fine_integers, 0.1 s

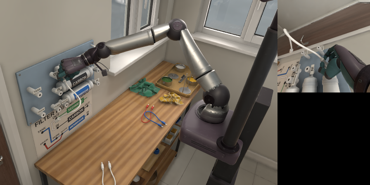R 704 292 502, 57 23 -79, 10 93 34, 3, tips 21 33 107, 18 57 108, 6 45 63, -10 43 55, -22 42 50. Camera -39 939 1108, 38 -73 -57, -85 -51 9
70372,29189,50222,2615,25184,4092,324,2097,3274,10685,1846,5657,10803,619,4538,6267,-1003,4316,5544,-2191,4193,5040

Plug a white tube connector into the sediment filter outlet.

70368,29184,50235,2619,25190,4098,0,2127,4205,10238,2057,4560,10108,618,4466,6256,-1060,4298,5547,-2126,4116,5038
